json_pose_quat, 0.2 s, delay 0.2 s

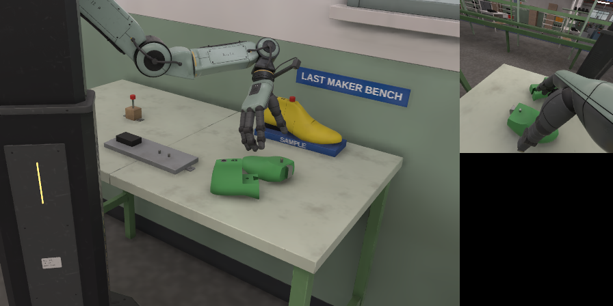R -11 -603 121, -29 -30 -91, -68 73 -2, 115, tips 19 -13 148, 27 125 149, 5 126 150, -16 126 145. Base. Camera -1195 -228 650, 88 -19 -43, -19 -98 5
{"arm": {"position": [-0.011, -0.603, 0.121], "rotation": [0.194, 0.355, -0.910, 0.088], "gripper": 0.115, "thumb": [0.019, -0.013, 0.148], "index": [0.027, 0.125, 0.149], "middle": [0.005, 0.126, 0.150], "ring": [-0.016, 0.126, 0.145]}, "base": [0.000, 0.000, 0.000]}

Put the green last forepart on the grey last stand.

{"arm": {"position": [-0.015, -0.597, 0.095], "rotation": [0.183, 0.318, -0.925, 0.097]}}
